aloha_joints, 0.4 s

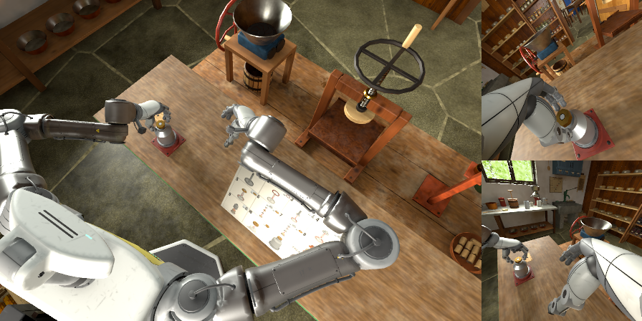R joints 76 66 -67 130 74 -46 73, 563 -48 342, -21 45 -87, 90 43 0, 85, tips 10 0 134, 26 102 136, 7 101 135, -11 44 71. L joints 37 69 -54 132 34 -68 64, 566 259 150, 0 0 -100, -98 18 0, 46, tips 14 -20 134, 26 -82 135, 7 -82 135, -11 -43 71. Torso joints 762. Base. Camera 155 -298 1155, 37 18 -91, 44 -90 0
[0.640, 1.197, -0.939, 2.298, 0.601, -1.184, 1.122, 0.44, 0.014, -0.020, 0.134, 0.026, -0.082, 0.135, 0.007, -0.082, 0.135, -0.011, -0.043, 0.071, 1.328, 1.156, -1.163, 2.265, 1.284, -0.807, 1.274, 0.82, 0.010, 0.000, 0.134, 0.026, 0.102, 0.136, 0.007, 0.101, 0.135, -0.011, 0.044, 0.071, 0.762, 0.000, 0.000, 0.000]

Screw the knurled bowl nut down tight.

[0.643, 1.195, -0.941, 2.297, 0.603, -1.188, 1.120, 0.38, 0.014, -0.023, 0.134, 0.026, -0.077, 0.135, 0.007, -0.078, 0.135, -0.011, -0.043, 0.070, 1.328, 1.156, -1.163, 2.265, 1.284, -0.806, 1.273, 0.83, 0.010, 0.000, 0.134, 0.026, 0.102, 0.135, 0.007, 0.102, 0.135, -0.011, 0.043, 0.070, 0.762, 0.000, 0.000, 0.000]
